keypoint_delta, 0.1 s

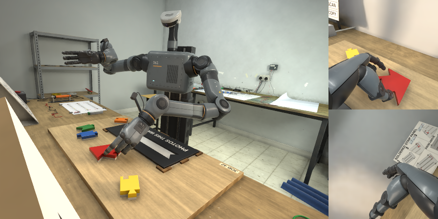R -414 -5 900, 3 2 -100, -99 14 -2, 96, tips 17 -13 122, 29 106 124, 6 107 125, -18 107 121. L -159 301 582, -66 74 13, 7 -11 99, 41, tips 17 -7 124, 27 -85 125, 6 -44 75, -13 -40 67. Base. Camera 1209, 2 26 97, 100 -6 0

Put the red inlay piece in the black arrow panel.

R500500500 L485504506517516491519513500t500498500i500502500m500500500r500500500 B500500500
